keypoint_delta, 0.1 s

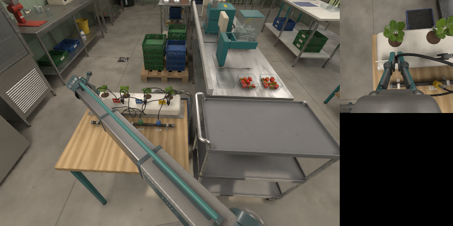R -488 701 870, 6 77 64, 100 0 -9, 5. Base. Camera 881, 0 72 69, 100 0 0

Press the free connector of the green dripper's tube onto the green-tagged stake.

R500498499480500502520500498 B500500500
